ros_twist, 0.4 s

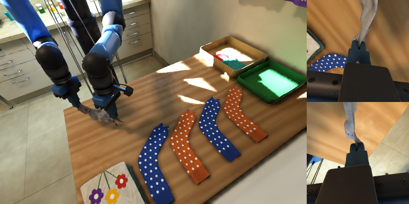R 453 -159 131, 9 -10 -99, 69 -71 14, 2. L 591 -26 132, 10 -10 -99, -69 71 -14, 2. Base. Camera 977 17 601, -60 21 -77, 43 90 -8

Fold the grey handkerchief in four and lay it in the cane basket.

right_twist: {linear: {x: 0.002, y: 0.004, z: 0.001}, angular: {x: 0.00, y: 0.00, z: 0.00}}
right_gripper: {position: 0.000}
left_twist: {linear: {x: -0.001, y: -0.001, z: 0.000}, angular: {x: 0.00, y: 0.00, z: 0.00}}
left_gripper: {position: 0.000}
cmd_vel: {linear: {x: 0.000, y: 0.000}, angular: {z: 0.000}}
